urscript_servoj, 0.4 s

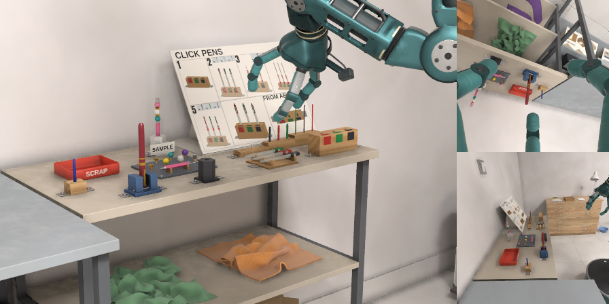R joints -14 -7 126 -43 -112 -63, 405 -14 241, 50 -2 -87, 34 93 17, 92, tips 0 -55 153, 47 27 153, -47 27 153. Torso joints 824. Base. Camera -286 1264 504, 52 -82 -24, -85 -53 0
servoj([-0.2379, -0.1161, 2.2022, -0.7513, -1.9474, -1.0995])
rq_move(96)
set_thumb([0.000, -0.055, 0.153])
set_index([0.047, 0.027, 0.153])
set_middle([-0.047, 0.027, 0.153])
set_torso([0.824])
set_base([0.000, 0.000, 0.0000])

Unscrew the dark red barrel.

servoj([-0.2334, -0.1033, 2.1836, -0.7490, -1.9443, -1.1012])
rq_move(95)
set_index([0.047, 0.028, 0.153])
set_base([0.048, 0.000, 0.0016])
